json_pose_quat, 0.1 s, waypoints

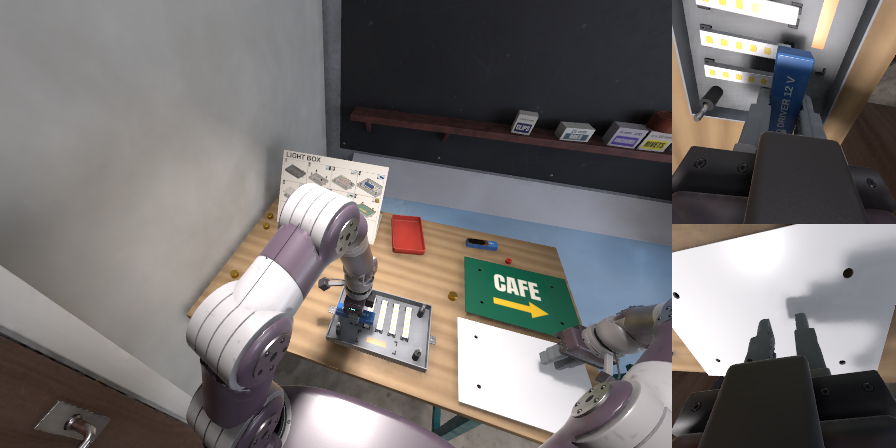R 421 -420 72, -1 21 -98, 2 -98 -21, 25. L 387 87 77, 0 0 -100, -100 0 0, 29. Base. Camera 20 22 790, 68 23 -70, 32 -95 0
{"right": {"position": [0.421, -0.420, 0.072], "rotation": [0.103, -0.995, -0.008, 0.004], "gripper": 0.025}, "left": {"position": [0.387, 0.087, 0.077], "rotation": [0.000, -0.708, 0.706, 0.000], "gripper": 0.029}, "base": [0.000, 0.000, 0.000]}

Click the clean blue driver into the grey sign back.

{"right": {"position": [0.422, -0.419, 0.072], "rotation": [0.100, -0.995, -0.008, 0.005], "gripper": 0.026}, "left": {"rotation": [-0.001, -0.709, 0.705, 0.000], "gripper": 0.019}, "base": [-0.031, -0.070, 0.000]}
